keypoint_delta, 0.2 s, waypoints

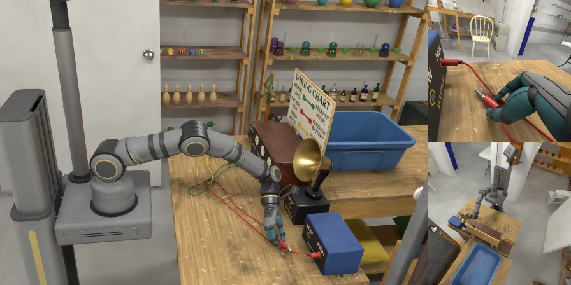R 260 834 888, 46 83 -32, -57 -1 -82, 10, tips 13 24 104, 13 56 106, 6 36 63. Base. Camera 847, 3 48 88, 100 -6 0

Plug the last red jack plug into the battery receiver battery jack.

R499504500500499498505500505t500503500i500497500m499500499 B500500500
